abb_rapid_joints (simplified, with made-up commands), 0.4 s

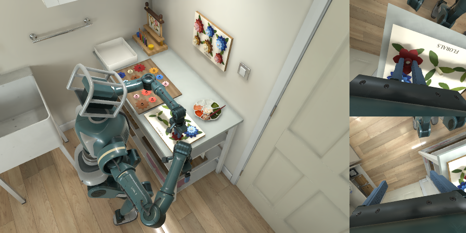R joints 113 81 -92 124 -75 105 -135, 330 -338 182, 0 1 -100, -1 100 1, 110. L joints 91 2 -89 83 91 -91 96, 429 -69 82, 0 1 -100, -27 96 1, 21. Torso joints 307. Base. Camera 57 -840 1335, 26 57 -78, 92 -39 2
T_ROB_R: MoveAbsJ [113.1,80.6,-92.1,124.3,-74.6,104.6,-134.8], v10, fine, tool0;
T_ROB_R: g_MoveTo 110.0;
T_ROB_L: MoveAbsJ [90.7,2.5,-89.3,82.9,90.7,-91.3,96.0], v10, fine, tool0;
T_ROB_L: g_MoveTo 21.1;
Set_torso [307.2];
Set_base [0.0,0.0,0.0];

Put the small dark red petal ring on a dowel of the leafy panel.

T_ROB_L: MoveAbsJ [87.8,2.2,-91.1,82.6,88.0,-88.8,95.9], v80, fine, tool0;
T_ROB_L: g_MoveTo 15.8;
